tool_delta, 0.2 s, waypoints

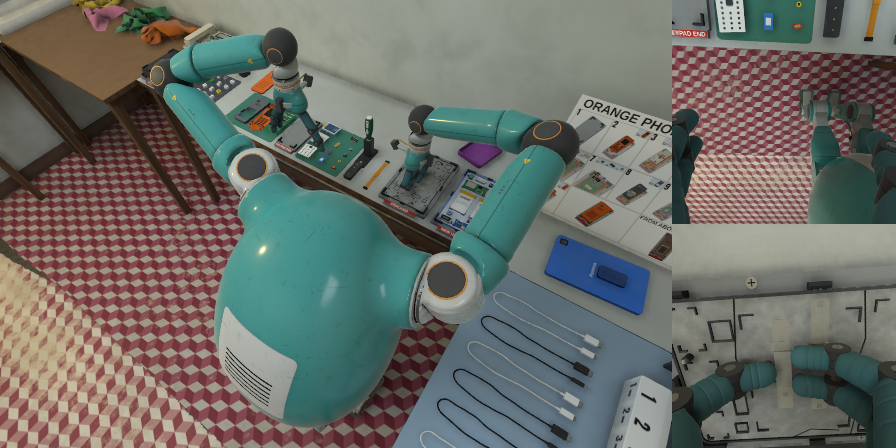R 175 824 704, 0 100 0, 60 -1 80, 10, tips 0 -14 129, 12 13 130, -12 13 130. L -140 628 713, 0 100 0, 80 0 -59, 126, tips 0 75 145, 12 -74 147, -12 -74 147. Base. Camera 827, -5 82 57, 100 6 0

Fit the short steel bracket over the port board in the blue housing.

R500500500500500500491t500505500i500495500m500495500 B500500500
